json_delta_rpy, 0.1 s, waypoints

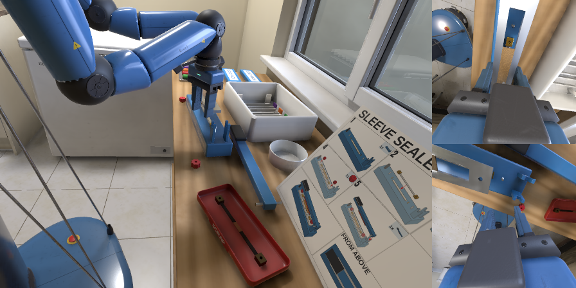R 490 -122 929, 1 0 -100, 17 -98 0, 44. L 597 37 909, 0 0 -100, 95 -32 0, 47. Base. Camera 114 -689 1255, 52 66 -54, 83 -55 11

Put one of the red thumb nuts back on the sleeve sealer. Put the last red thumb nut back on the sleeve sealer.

{"right": {"position": {"x": -21.9, "y": -29.6, "z": -5.7}, "rotation": {"roll": -0.4, "pitch": 0.3, "yaw": 26.2}}, "left": {"position": {"x": -7.0, "y": -31.7, "z": -11.0}, "rotation": {"roll": -0.2, "pitch": 0.1, "yaw": 0.0}, "grip": 0.40}, "base": {"forward": 0.1, "left": 0.3, "turn_left": 0.0}}
